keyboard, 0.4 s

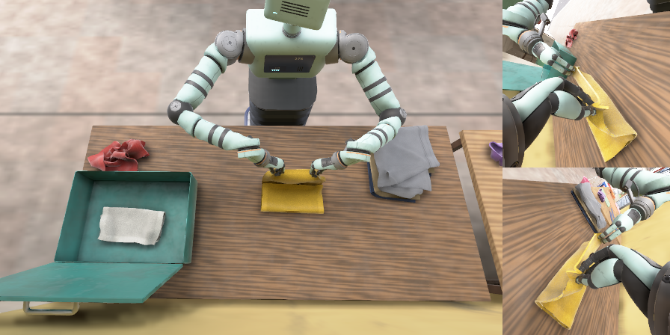R 80 997 331, 0 98 -18, 100 0 -4, 0, tips 13 33 105, 20 47 103, 4 46 107. L 244 996 324, -1 98 -19, 100 0 -4, 0, tips 13 -35 105, 18 -48 104, 3 -45 107. Base. Camera 1135, -1 94 33, 100 1 0

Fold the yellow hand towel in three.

R> f17 s29 i6 x1 L> a1 f18 s27 i6
